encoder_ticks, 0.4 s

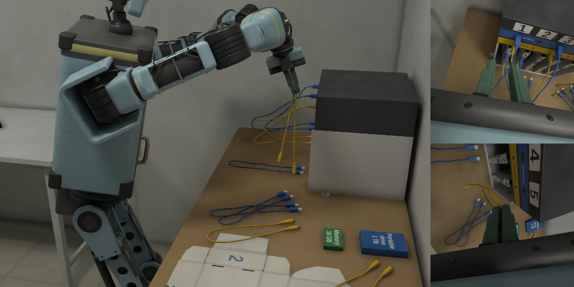R joints 125 7 -103 73 96 -84 -13, 560 -16 1179, 33 -8 -94, 92 -20 34, 3. L joints 89 50 -52 103 64 -80 28, 590 262 1210, 68 -20 -70, -29 -96 -1, 22. Torso joints 500. Base. Camera 222 -1498 1632, 5 92 -39, 100 -6 -2
3476,2124,879,2878,3138,1096,1901,3,3057,2612,1457,3217,2779,1142,2372,22,500,0,0,2048

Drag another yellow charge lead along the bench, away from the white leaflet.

3440,2127,835,2937,3107,1154,1972,0,3058,2612,1458,3217,2779,1141,2372,22,500,0,0,2048
